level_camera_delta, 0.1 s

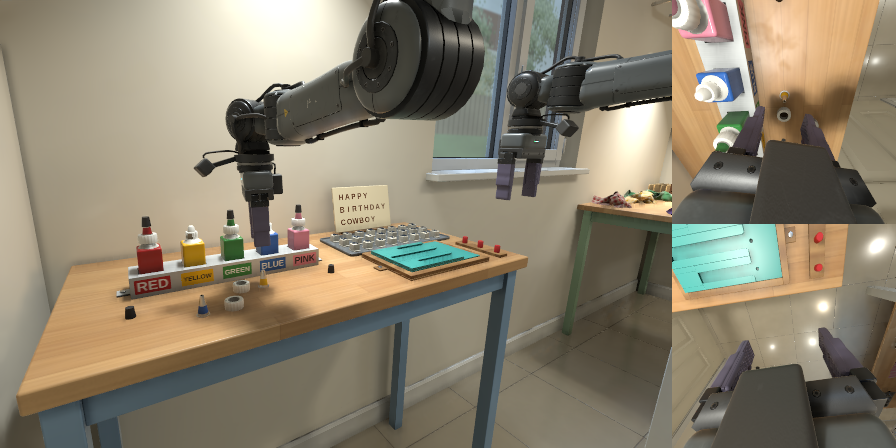R 395 88 729, 0 100 0, 83 0 56, 94. L -141 165 618, 4 100 1, 32 -1 -95, 54. Base. Camera 269, 0 22 98, 100 -2 0

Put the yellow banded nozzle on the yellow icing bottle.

R500500500 L503533499499503503500 B500500500
